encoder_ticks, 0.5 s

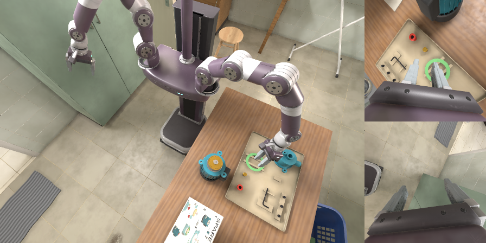R joints 43 -9 22 121 1 21 99, 323 -430 354, 32 -29 -90, 54 -73 42, 94. L joints 79 48 16 87 46 40 3, 241 599 140, 45 -10 -89, -78 -53 -33, 34. Torso joints 750. Base. Camera 598 372 1004, -37 -25 -89, -50 87 -3
2535,1941,2298,3427,2055,2287,3174,94,2952,2592,2232,3033,2569,2504,2085,34,750,0,0,2048

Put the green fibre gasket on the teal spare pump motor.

2535,1940,2298,3427,2054,2287,3175,94,3017,2673,2208,2980,2658,2520,2363,34,750,0,0,2048
